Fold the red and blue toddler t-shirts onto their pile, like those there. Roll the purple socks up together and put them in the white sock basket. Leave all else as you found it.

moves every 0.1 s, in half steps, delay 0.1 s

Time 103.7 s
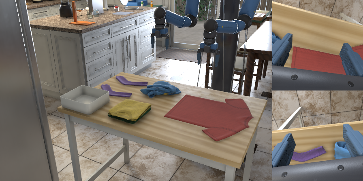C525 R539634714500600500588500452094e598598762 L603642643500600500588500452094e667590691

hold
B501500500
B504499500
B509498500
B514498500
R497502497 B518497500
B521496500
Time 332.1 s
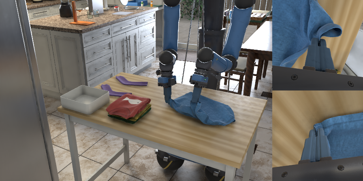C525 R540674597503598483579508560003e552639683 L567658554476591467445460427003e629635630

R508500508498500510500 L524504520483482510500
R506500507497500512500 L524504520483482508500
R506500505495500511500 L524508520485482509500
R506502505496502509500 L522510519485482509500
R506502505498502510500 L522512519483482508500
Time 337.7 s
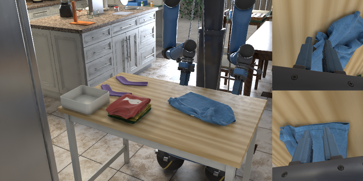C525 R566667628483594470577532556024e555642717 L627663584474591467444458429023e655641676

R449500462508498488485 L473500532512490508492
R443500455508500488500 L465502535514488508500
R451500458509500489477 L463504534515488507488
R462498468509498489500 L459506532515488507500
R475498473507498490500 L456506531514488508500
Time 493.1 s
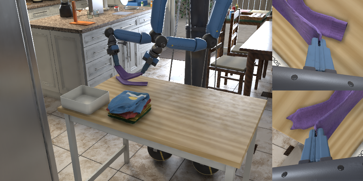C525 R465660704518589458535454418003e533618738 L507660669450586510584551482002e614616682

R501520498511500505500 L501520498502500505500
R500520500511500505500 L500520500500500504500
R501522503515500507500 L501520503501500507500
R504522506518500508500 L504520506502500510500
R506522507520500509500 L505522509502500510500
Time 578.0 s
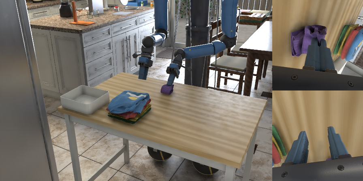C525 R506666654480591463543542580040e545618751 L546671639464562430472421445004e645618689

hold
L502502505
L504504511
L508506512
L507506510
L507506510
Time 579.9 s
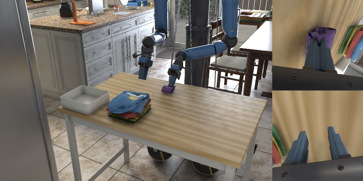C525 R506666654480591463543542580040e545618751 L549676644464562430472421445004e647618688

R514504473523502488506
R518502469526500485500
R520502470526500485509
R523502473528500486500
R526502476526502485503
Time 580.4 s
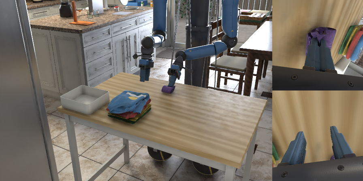C525 R510666648489597480547523585049e539619736 L549676644464562430472421445004e647618688

R528500477526502485500
R529500478526500485503
R531502479526500485500
R534504478527500484503
R538502480526502485500
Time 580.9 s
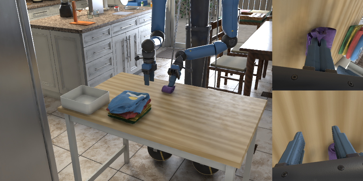C525 R519667641504600508549491587058e534614712 L549676644464562430472421445004e647618688

R544500480526502485500 L500500500
R552502482524502485500
R554502482524502485505
R555502485526500485500
R550502485524500485500
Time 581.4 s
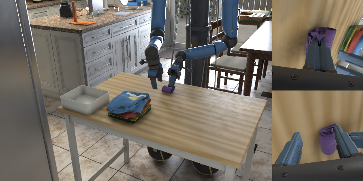C525 R530668636517594530547466581063e534608698 L549676644464562430472421445004e647618688

R542504490524502485500
R532504497524502486500
R523506503517500490500
R515510505509500495503
R511514505503500497500
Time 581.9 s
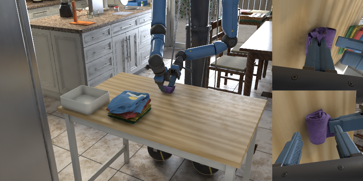C525 R541669634529582549542443571063e533598681 L549676644464562430472421445004e647618688

R509518509503500497500
R508520508504500495500
R506520507506500496500
R503512503
hold
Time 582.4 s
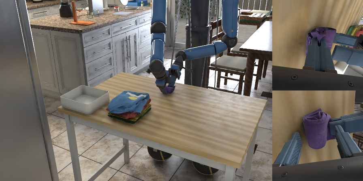C525 R543674636531579553540438568066e533593676 L549676644464562430472421445004e647618688

hold
hold
hold
hold
R500500500
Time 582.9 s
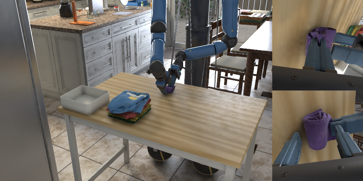C525 R543675636531579553540438568066e533593676 L549676644464562430472421445004e647618688

hold
hold
R502500505
R503500508 L500500500498500499510
L500500500498500499504
L499500502500500500506
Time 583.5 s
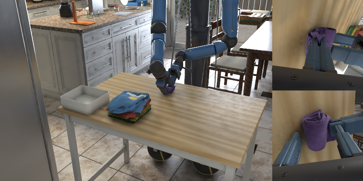C525 R544675637531579553540438568066e534594678 L549676644464561430471421446004e647618688

hold
L502502501
L502502501500500500504
L503502503
L504498511506504496500
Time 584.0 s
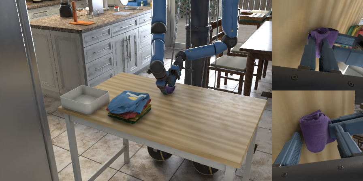C525 R544675637531579553540438568066e534594678 L549676644464561430472421446013e647618688

L511494516514508493500
L513490519517510492500
L514488517515510491500
L516486507512510492503
L524484495510512493504
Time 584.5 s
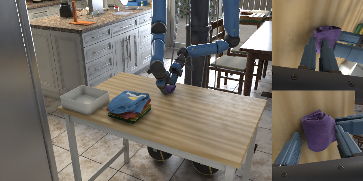C525 R544675637531579553540438568066e534594678 L552674648463571440463429440013e652617689

L534478487507514494500
L544474480507514494507
R502498501 L547472477507514494500
L548472475506512496500
L547472473504508495500
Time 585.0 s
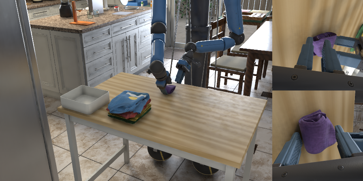C525 R544675637531579553540438568066e534595678 L562668644461578451452437439020e661615695

L544472469504504495503
L542470464503502497500
L540470459502502496500
L541470453502502496500
L539468447503502497503
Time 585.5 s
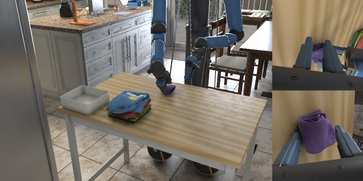C525 R544675637531579553540438568066e534595678 L574660635461581456447441439023e663612707

L539466443503502497500
L538466438502502496500
L537464431502502496500
L539464428504502495504
L538464425504502495500
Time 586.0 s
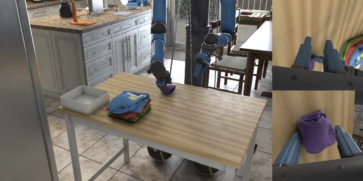C525 R544675637531579553540438568066e534595678 L584651619462583459444444439026e649615710

L537464427502502496500
L525478454
L508492486501500498500
hold
hold
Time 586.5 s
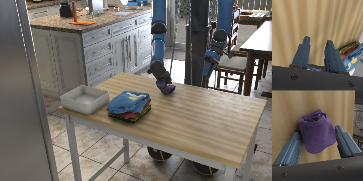C525 R544675637531579553540438568066e534595678 L592644605463585462442447439030e639618699

hold
hold
R502500501495500502507
R504498506491500505515
R506498511490500507500
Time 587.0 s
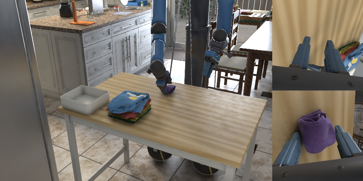C525 R544675637531580552540440569066e534596680 L592644605463585462442447439030e640618699

R504498511489500506522
R505498509489500506500
R505500504489500506523
R503504503485500509500
R501508503479500513514
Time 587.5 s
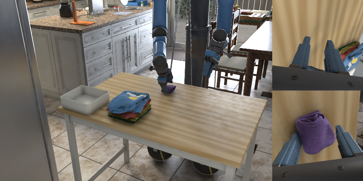C525 R545674639526586543544450575076e537605691 L592644605463585462442447439030e640618699

R501510503476500514500 L500500500
R501512503476500514500
R501514503476500514500
R502516501476500514500
R500514500480500511500
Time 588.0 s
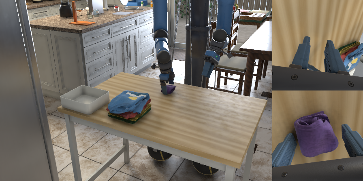C525 R545677640514596524549473583090e540612705 L592644605463585462442447439030e640618699

R500510500483500510500
R500508500484500511500
R500508500485500509500
R500508500485500509500
R498508499485500509500
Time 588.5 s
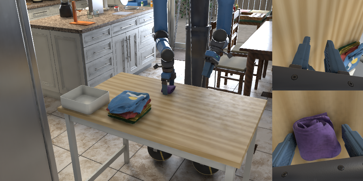C525 R546680640504600507550492586090e541615715 L592644605463585462442447439030e640618699

R500504500491500505500
hold
hold
hold
R499502497500500500491
R499502497500500500480
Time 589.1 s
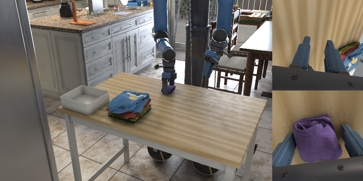C525 R545681640500600500551500586090e542616719 L592644605463585462442447439030e640618699

R496502498
R496502498
hold
hold
hold
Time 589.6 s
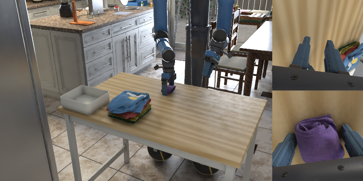C525 R545682639500600500551500586090e541616719 L592644605463585462442447439030e640618699

hold
hold
R500500500500500500490
hold
hold
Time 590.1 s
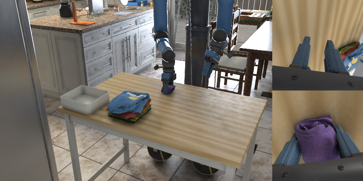C525 R545682639500600500551500586064e541616719 L592644605463585462442447439030e640618699

R500498500500500500492
hold
R500500500
hold
R500500500500500500495
hold
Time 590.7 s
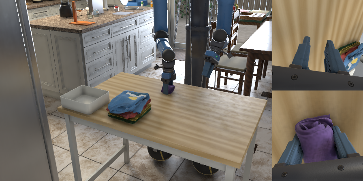C525 R545682639500600500551500586052e541616719 L592644605463585462442447439030e640618699

hold
hold
R500500500500500500493
hold
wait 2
R500498500500500500495
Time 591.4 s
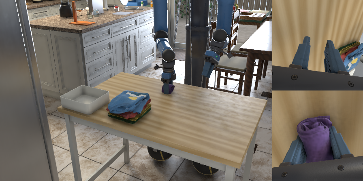C525 R545682639500600500551500586045e541616718 L592644605463585462442447439030e640618699

hold
R500500500
hold
R500500500500500500493
hold
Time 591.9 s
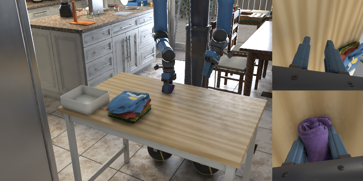C525 R545682639500600500551500586034e541616718 L592644605463585462442447439030e640618699

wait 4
R500500500500500500497
R500500500500500500506
hold
hold
R500500500500500500507
R500500500500500500505
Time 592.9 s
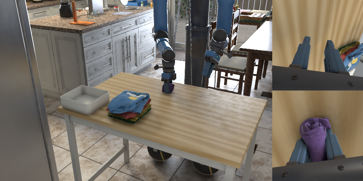C525 R545682639500600500551500586027e541616718 L592644605463585462442447439030e640618699

R501500503500500500508
hold
R500500500
R500498500
R500494500
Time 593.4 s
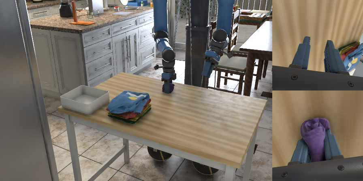C525 R545682639500600500551500586026e541616719 L592644605463585462442447439030e640618699

R500490500
R500484500
R497480501497500501500
R494476499494500504500
R490472498492500503500
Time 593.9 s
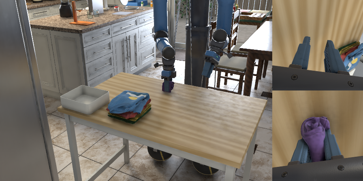C525 R544678639499600499551501586026e541616719 L592644605463585462442447439030e640618699

R484466497492500503500
R477460497493500506500
R475456498493500506500
R479468497494500504500
R490486498
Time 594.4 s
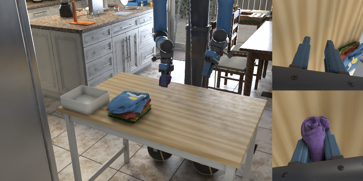C525 R539667638495599491550510586026e541617723 L592644605463585462442447439030e640618699

hold
hold
R497498501
R476486500497500501500
R454472499497502503500
R444466499497502503500
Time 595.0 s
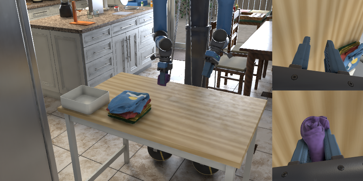C525 R536666638495599490550511586026e540617723 L592644605463585462442447439030e640618699

R442468498495500502500
R442468498494500504500
R443468496496500505500
R443468494496500505500
R442470494494502504500
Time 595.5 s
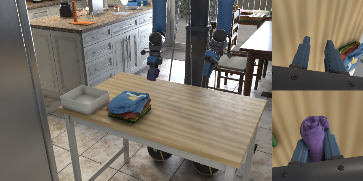C525 R521657638492599486550516585026e538617723 L591644605463585462442447439030e640618699

R442472494495502502500
R442472494495500502500
R442474494496500505500
R442474492496500505500
R443474490496500505500
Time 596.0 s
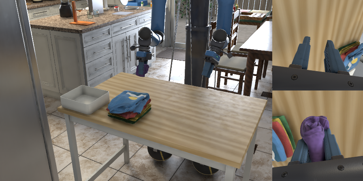C525 R503648636489597481550522583026e533616718 L591644605463585462442447439030e640618699

R443476490494502504500
R443478490
R444478488497500503500
R442478487497500503500
R442480487497500503500
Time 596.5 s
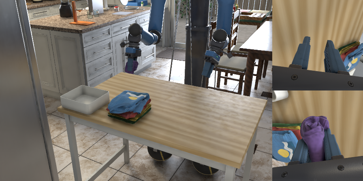C525 R487642633486596477550527582026e527614713 L592644605463585462442447439030e640618699

R443480486
R442480483497502501500
R442480483497502503500
R442480483497500503500
R443482481
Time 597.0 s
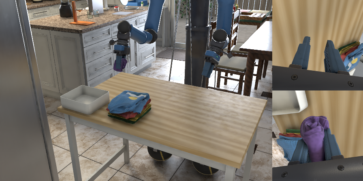C525 R473637629485596475550530581026e521610707 L592644605463585462442447439030e640618699

R443482481497500501500
R441484480
R442484478497502503500
R443484477
R443484477
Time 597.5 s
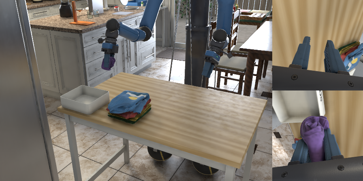C525 R456633623484595473550532580026e511604700 L591644605463585462442447439030e640618699

R441486476497500503500
R444488477
R466492487
hold
hold
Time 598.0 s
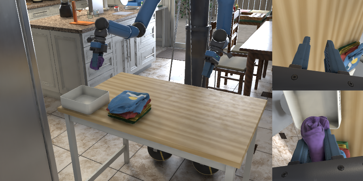C525 R442630618482594471550534580026e502596693 L591644605463585462442447439030e640618699

hold
hold
hold
hold
B501499500
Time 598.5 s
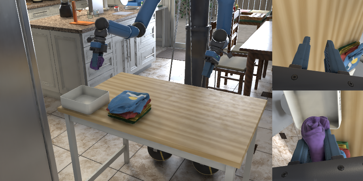C525 R442630618482594471550534580026e502596694 L592644605463585462442447439030e640618699

B502498500
B503497500
R498500499 B505497500
B506496500
B507495500
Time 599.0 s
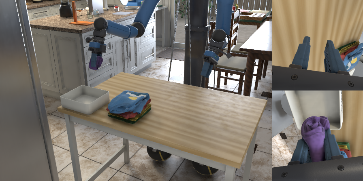C525 R440629617482594471550534580026e500596692 L589644604463585462442447439030e637618698

B507494500
B507494500
B507494500
B508494500
B508494500
